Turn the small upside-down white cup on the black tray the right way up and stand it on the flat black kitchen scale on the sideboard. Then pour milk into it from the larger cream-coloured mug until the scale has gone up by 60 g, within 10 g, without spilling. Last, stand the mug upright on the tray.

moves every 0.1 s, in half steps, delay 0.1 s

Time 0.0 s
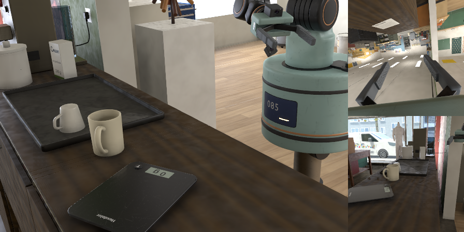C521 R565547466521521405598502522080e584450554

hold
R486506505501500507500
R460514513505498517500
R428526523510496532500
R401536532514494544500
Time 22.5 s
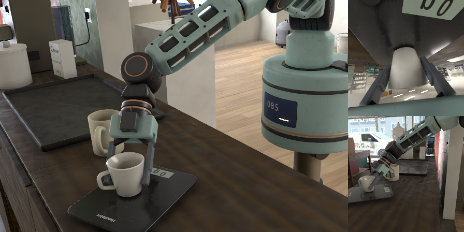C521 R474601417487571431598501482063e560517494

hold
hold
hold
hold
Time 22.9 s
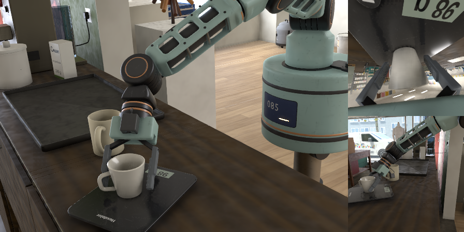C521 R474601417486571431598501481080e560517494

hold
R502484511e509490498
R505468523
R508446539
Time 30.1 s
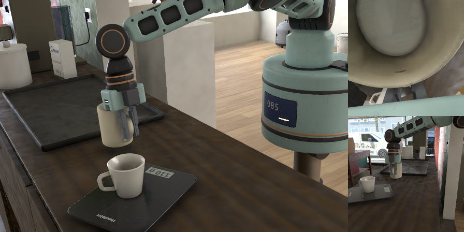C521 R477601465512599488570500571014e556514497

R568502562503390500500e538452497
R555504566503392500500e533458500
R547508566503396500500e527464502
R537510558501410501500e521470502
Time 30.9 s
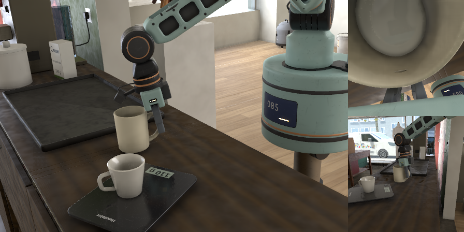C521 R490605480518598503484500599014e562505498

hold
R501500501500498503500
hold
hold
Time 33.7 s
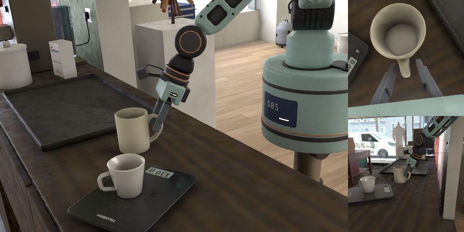C521 R483600480455589491480500598040e584489497

R494506500
R490512498500502500500
R487518498
R486518497
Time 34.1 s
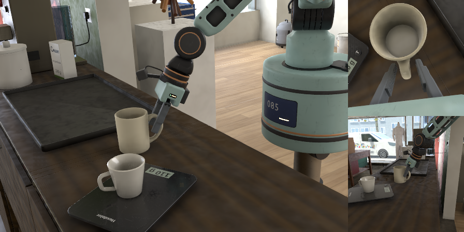C521 R482601480455589491480500598040e583489497

R490512498
hold
hold
R500500500500500500460
hold
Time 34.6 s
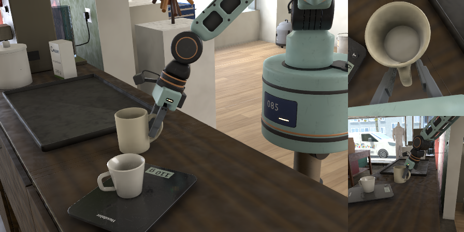C521 R481603479455589491481500598040e581491496

hold
hold
hold
hold
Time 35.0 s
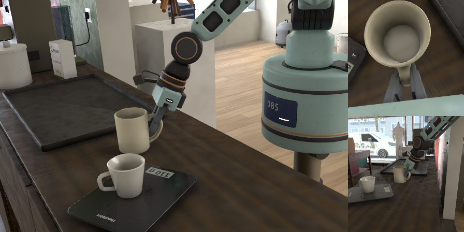C521 R481604479455589491481500598013e581491496

R500496500
R500488500
R500476500
R500466500
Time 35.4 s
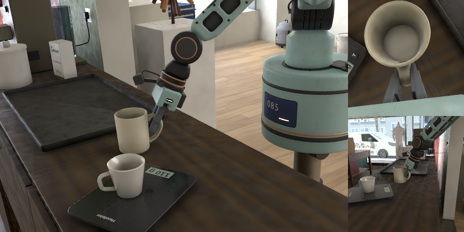C521 R480603479456589491481500598014e581491496

R501462501
R506468503
hold
hold
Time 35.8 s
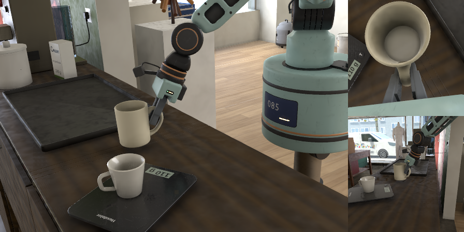C521 R481598479456589491480500598014e583489497

hold
hold
hold
hold
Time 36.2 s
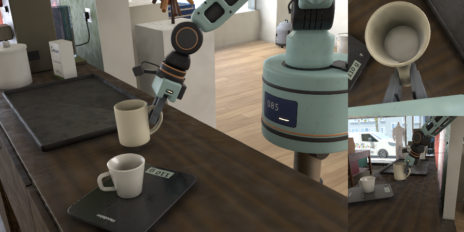C521 R481598479456589491481500598014e584489497

hold
R499494501
hold
hold
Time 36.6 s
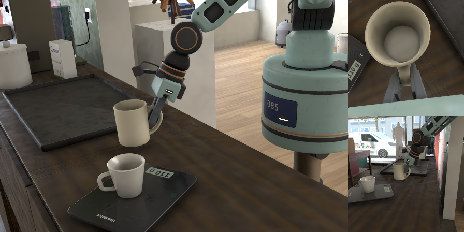C521 R481598479456589491481500598014e583489497

R500496500
hold
hold
R503476494
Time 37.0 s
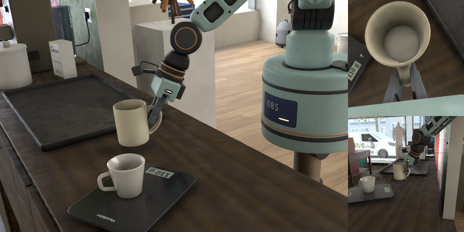C521 R480598479456589491481500598014e583489497

R506454486e524494497
R509428475499498501500e538488497
R514414465
R516406450499496501500
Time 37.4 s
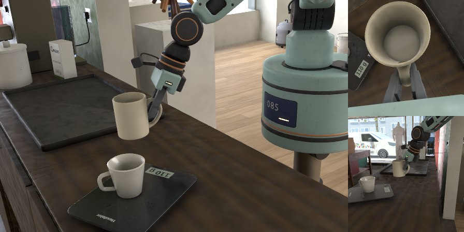C521 R481591476456589491480500598014e586488497

R521402437499494501500
R527410423497494500500
R532420413496494498500
R532436399496492498500
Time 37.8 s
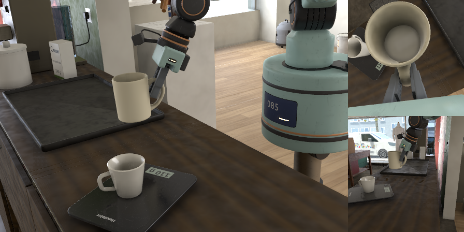C521 R485576466457589489478501597014e594486497

R533450388494492497500e518518484
R539460380495490494500e509526481
R543464376490492493500e499528479
R544470374489490491500e489528480
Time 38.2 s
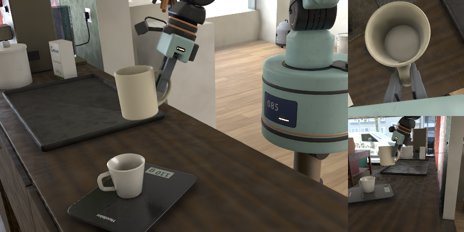C521 R490568448460591485473504596014e597488494

R542480377488492490500e485530481
R539492383488492490500e478536479
R535508391488492490500
R534528401488492490500
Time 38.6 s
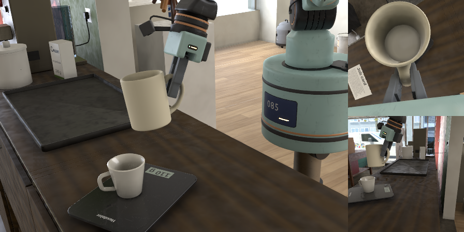C521 R496566427467592478469512594014e595493491

R529546413488494490500
R521558431488496490500
R515562448485496487500
R504554469484498482500
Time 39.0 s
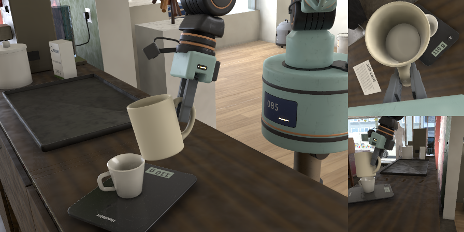C521 R500574412474592471467520592014e590501488

R495540486480498478500
R486522499476500474500
R483506511474500472500
R482496513474500472500e437486526
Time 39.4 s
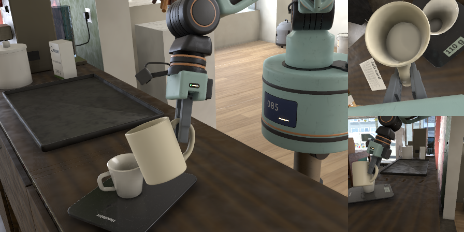C521 R500581409487591460470535589014e582504489

R484492515477500472500e444492525
R487496512480500475500
R490498510482500478500
R493498507488500487500
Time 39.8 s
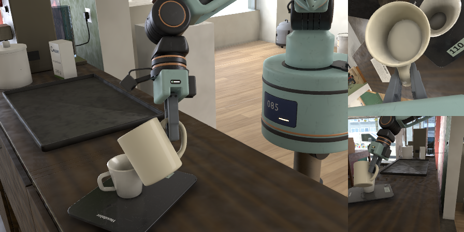C521 R497581411501586449476550583014e572502493

hold
hold
hold
hold
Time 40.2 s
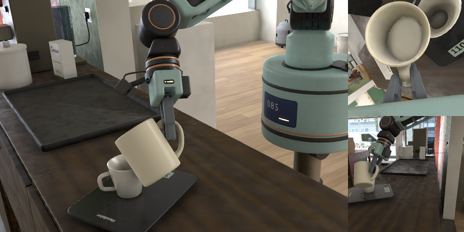C521 R497581412505584446479554581014e569502495

R500496503
hold
hold
hold
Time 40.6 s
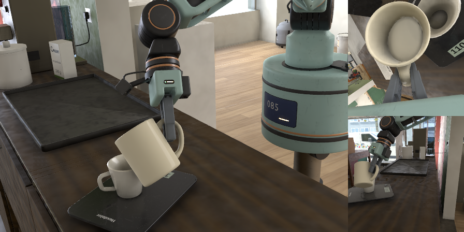C521 R497581412505584446479554581014e569502495

hold
hold
hold
hold
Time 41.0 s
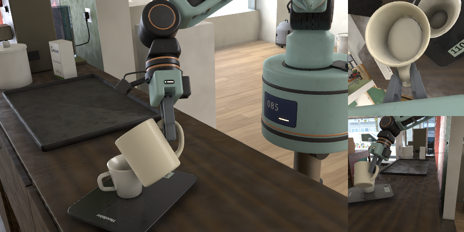C521 R497581412505584446479554581014e569502495

hold
hold
hold
hold
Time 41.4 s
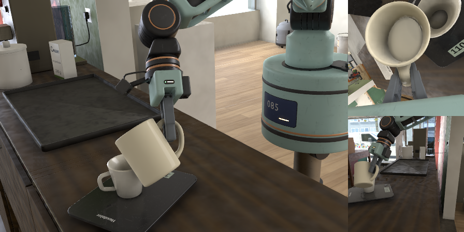C521 R497581412505584446479554581014e569502495

hold
hold
hold
hold
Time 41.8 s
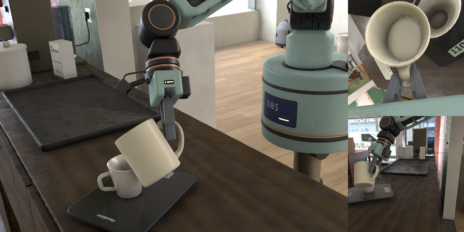C521 R497581412505584446479554582014e569502495

R503494503
hold
hold
hold
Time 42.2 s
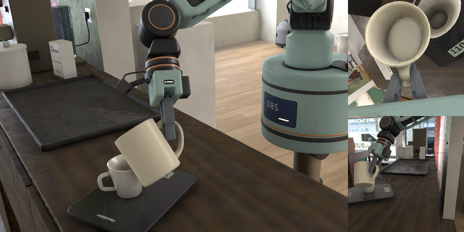C521 R497581412505584446479554582014e569502495

R506494503496500498500
R504496502493500495500
R501494504485500484500
R501490504477500472500
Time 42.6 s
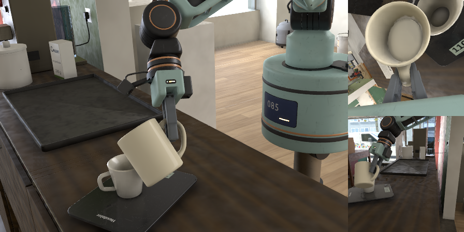C521 R498581412506583444479556580014e569502496

R500486503470500465500
R499484501469500463500
R501486501476500471500
R504488502485500481500
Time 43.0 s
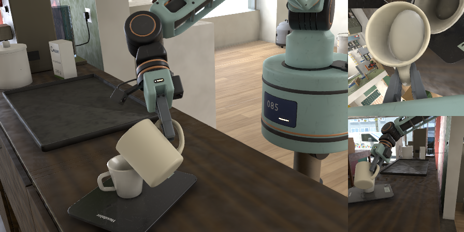C521 R497579412522569431493572570014e558503501

R504492502490500490500
R501492501493500493500
R499494501495500494500
R497494503495500494500
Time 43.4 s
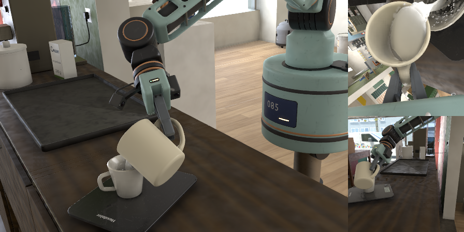C521 R498579412526565428497575566014e556504502

R500494503493500495500
R501494501493500495500
R501492501493500495500
R500492503495500494500
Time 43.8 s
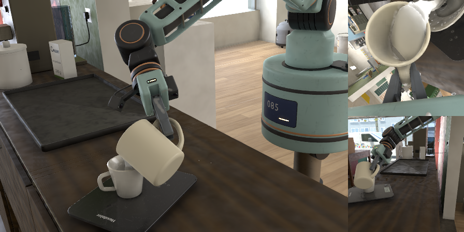C521 R498578412528562427499577564014e554504503

hold
hold
hold
hold
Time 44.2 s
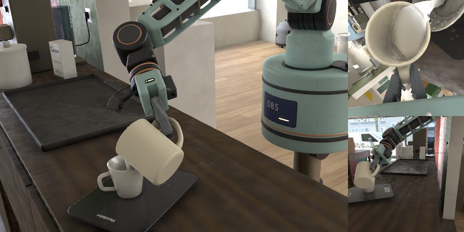C521 R498578412529560426501577563014e553505504

R499496501496500498500
hold
R500500500505500509500
R504506499516500523500e539488477
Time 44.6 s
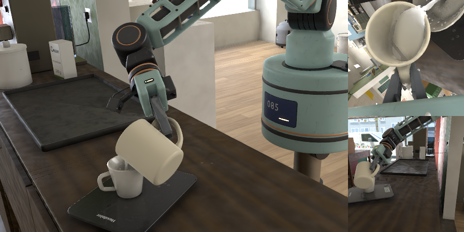C521 R497578412530559425502578562014e553505504

R506508497526500534500
R506508497530500541500
R501506501531500542500
R498504504531500542500
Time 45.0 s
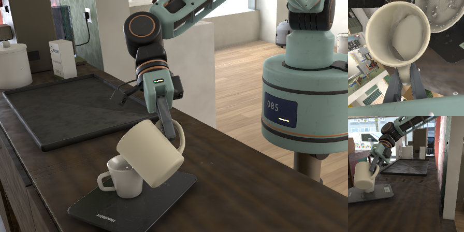C521 R498581412516576437487565575014e563502499

R500498506521500532500
hold
R499498499
hold
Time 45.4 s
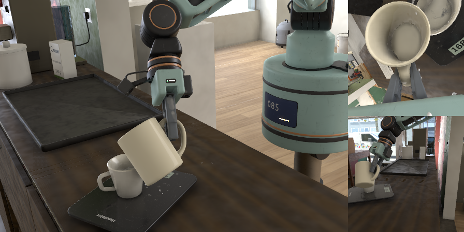C521 R498581412505583445479555581014e569501496

hold
hold
hold
hold
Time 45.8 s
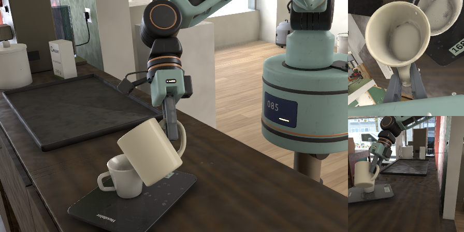C521 R498581412505583445479555581014e569501496

hold
hold
hold
hold
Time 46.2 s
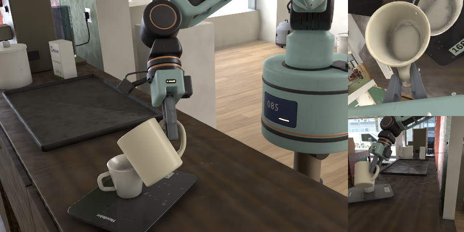C521 R498581412505583445479555581014e569501496

hold
hold
hold
hold
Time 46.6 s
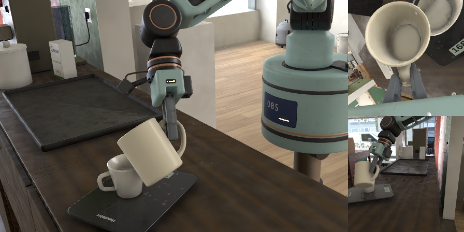C521 R498581412505583445479555581014e569501496

hold
hold
hold
hold
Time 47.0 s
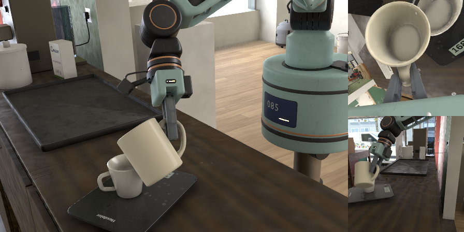C521 R498581412505583445479555581014e569501496

hold
hold
hold
hold
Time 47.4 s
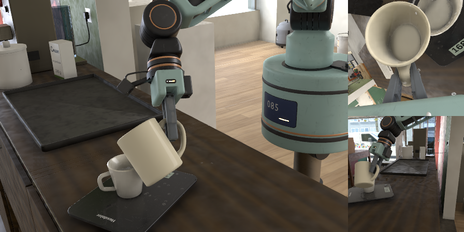C521 R498581412505583445479555581014e569501496

hold
hold
hold
hold
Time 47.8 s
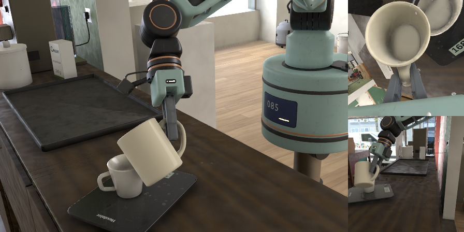C521 R498581412505583445479555581014e569501496

hold
hold
hold
hold
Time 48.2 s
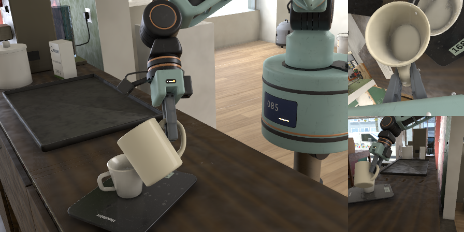C521 R498581412505583445479555581014e569501496

hold
hold
hold
hold
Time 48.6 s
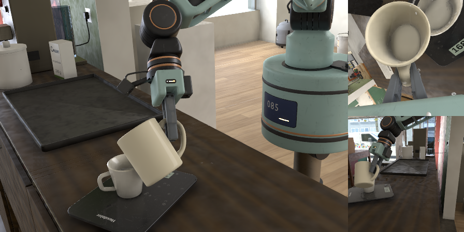C521 R498581412505583445479555581014e569501496

hold
hold
R500494503505500509500
R503492500512500516500
